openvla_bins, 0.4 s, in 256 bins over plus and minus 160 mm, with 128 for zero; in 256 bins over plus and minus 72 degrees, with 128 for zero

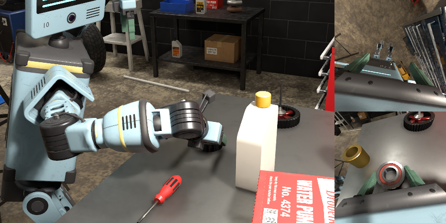R 109 73 1203, 32 26 91, 92 14 -37, 76. L -138 -279 1600, 4 91 41, 29 38 -88, 110. Camera 590, -4 -91 -41

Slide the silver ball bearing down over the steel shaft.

139 86 115 127 143 135 152 128 128 128 128 128 128 255
